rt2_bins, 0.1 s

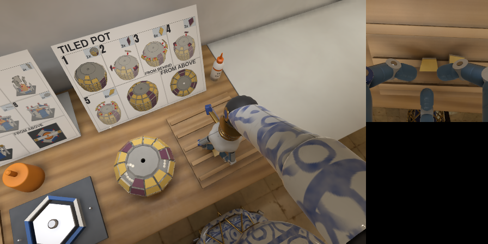R 475 21 56, 0 1 -100, -45 -89 -1, 29, tips 0 -22 133, 19 11 133, -20 11 133. Base. Camera 357 241 713, 34 -22 -91, -44 -90 5

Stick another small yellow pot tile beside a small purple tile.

0 127 128 128 128 128 128 202 128 128 128 128 128 128 128 128 128 128 128 128
